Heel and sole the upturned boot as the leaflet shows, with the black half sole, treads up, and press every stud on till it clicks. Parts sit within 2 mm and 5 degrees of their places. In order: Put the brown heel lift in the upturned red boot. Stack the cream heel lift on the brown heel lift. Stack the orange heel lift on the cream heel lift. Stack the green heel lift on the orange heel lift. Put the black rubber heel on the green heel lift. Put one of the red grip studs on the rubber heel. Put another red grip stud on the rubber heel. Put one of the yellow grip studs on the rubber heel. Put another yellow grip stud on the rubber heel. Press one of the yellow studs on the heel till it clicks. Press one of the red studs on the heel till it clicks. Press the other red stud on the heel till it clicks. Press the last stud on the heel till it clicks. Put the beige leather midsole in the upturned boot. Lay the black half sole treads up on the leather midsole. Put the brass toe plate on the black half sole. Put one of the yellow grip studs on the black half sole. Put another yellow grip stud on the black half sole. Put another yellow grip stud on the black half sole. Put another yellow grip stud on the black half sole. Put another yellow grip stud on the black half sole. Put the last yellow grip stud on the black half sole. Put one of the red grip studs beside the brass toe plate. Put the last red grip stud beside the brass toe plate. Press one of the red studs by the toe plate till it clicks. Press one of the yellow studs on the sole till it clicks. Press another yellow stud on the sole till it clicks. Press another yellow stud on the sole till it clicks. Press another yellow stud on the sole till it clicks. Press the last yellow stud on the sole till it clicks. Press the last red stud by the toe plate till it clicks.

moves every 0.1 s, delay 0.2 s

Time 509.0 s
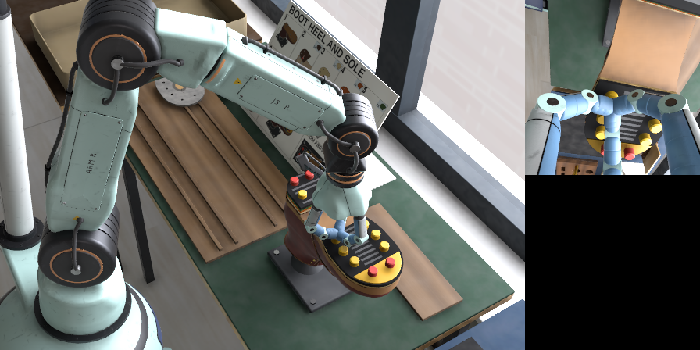C545 R533725434500600500597500522000t500494632i505504633m494503633e456622431

R523507513
R513510507
R505512503
R501514501t500504498i495497496m506497496
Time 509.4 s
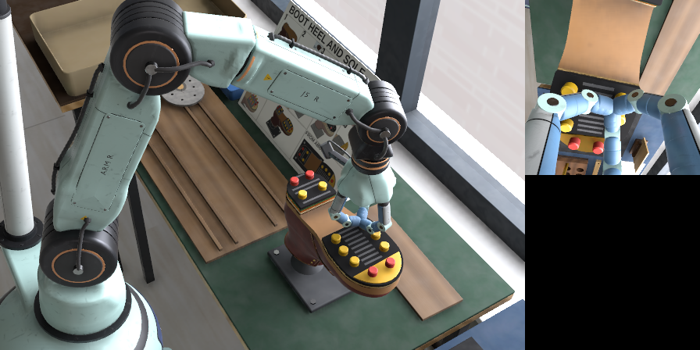C545 R544725440500600499597500522000t500494632i505504633m494503633e465626433

R501513501t500502499i497499498m504499498
R501513501
Rt500502500
Rt500501501m504500500
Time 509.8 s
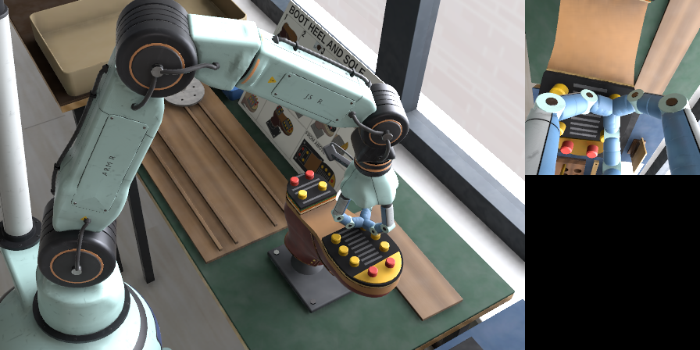C545 R545727441501600500597499522000t500493631i505503631m494503631e467626433

R501510501i497500500
R501503501t500501501
R502496500
R507492494
R510493487
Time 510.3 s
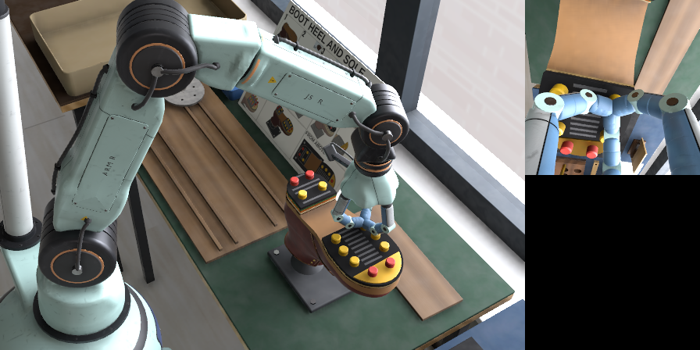C545 R545727441501600500597500522000t500493631i506503631m493503631e466627433

R509501486i497499498m504499497
R508510490
R504514495
R501513498
